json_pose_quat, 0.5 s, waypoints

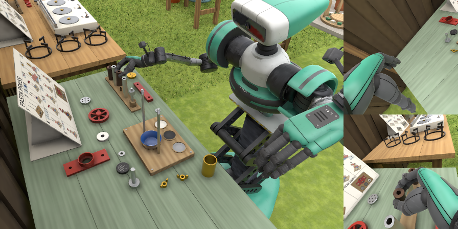R 475 -488 875, 81 2 -58, 3 -100 1, 20, tips 15 29 124, 23 63 125, 6 65 125, -10 40 58, -21 40 53. L 459 398 1185, 0 0 -100, -95 30 0, 96, tips 15 12 123, 21 -106 124, 4 -106 125, -13 -107 122, -28 -104 102. Base. Camera 836 561 1592, -40 -63 -67, -86 51 3
{"right": {"position": [0.475, -0.488, 0.875], "rotation": [0.003, -0.889, -0.014, -0.458], "gripper": 0.020, "thumb": [0.015, 0.029, 0.124], "index": [0.023, 0.063, 0.125], "middle": [0.006, 0.065, 0.125], "ring": [-0.010, 0.040, 0.058], "little": [-0.021, 0.040, 0.053]}, "left": {"position": [0.459, 0.398, 1.185], "rotation": [0.001, 0.591, -0.807, 0.001], "gripper": 0.096, "thumb": [0.015, 0.012, 0.123], "index": [0.021, -0.106, 0.124], "middle": [0.004, -0.106, 0.125], "ring": [-0.013, -0.107, 0.122], "little": [-0.028, -0.104, 0.102]}, "base": [0.000, 0.000, 0.000]}

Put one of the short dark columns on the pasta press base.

{"right": {"position": [0.529, -0.428, 0.938], "rotation": [0.081, -0.876, -0.167, -0.445], "gripper": 0.005, "thumb": [0.016, 0.042, 0.121], "index": [0.022, 0.058, 0.123], "middle": [0.006, 0.058, 0.122], "ring": [-0.011, 0.042, 0.056], "little": [-0.021, 0.041, 0.052]}}
